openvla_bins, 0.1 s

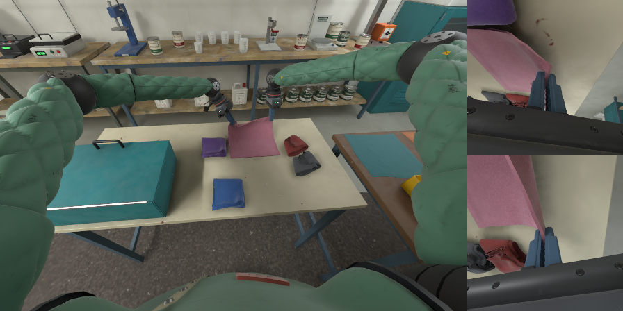R 208 -206 910, 3 81 59, -14 -58 80, 3. L -5 -183 891, 49 67 56, 20 -71 68, 4. Base. Head -5 48. Camera 628, 0 -66 -75

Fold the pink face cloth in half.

127 125 131 127 129 127 0 127 125 131 128 128 128 0 128 128 128 128 128
